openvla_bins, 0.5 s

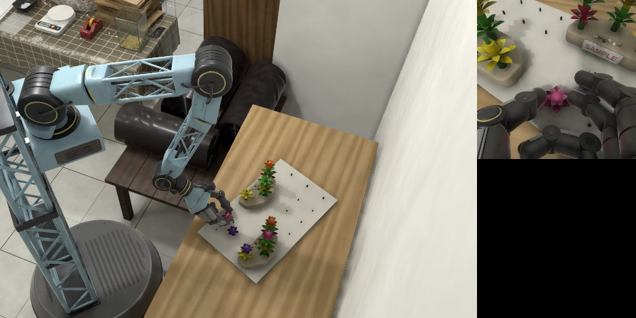R -47 203 1837, 74 53 41, -21 77 -61, 27, tips 0 -26 176, 30 32 178, 0 24 179, -30 -25 119. Base. Camera 2470, 4 -62 -79

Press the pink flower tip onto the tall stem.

128 124 123 128 128 128 17 128 131 127 128 128 128 128 122 126 128 128 128 128 128 128
